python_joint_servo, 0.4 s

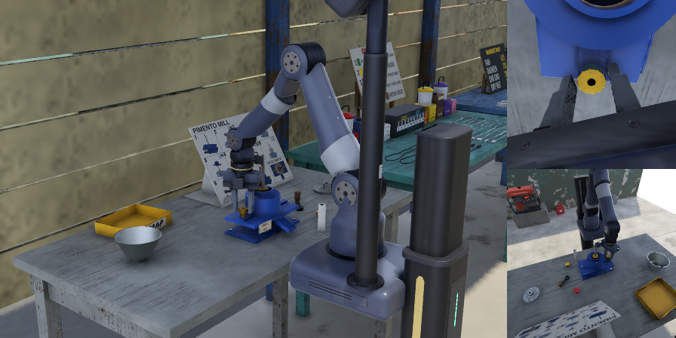R joints 2 36 97 -1 48 66, 476 -18 96, -1 -1 -100, -92 -38 1, 37. Torso joints 520. Base. Camera -799 1441 817, 62 -73 -29, -77 -64 -1
arm.servo_j([0.039, 0.626, 1.685, -0.012, 0.835, 1.147])
arm.gripper.move(0.037)
torso.move(0.520)
base.move(0.000, 0.000, 0.000)

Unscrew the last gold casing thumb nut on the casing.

arm.servo_j([0.046, 0.624, 1.688, 0.000, 0.832, 1.993])
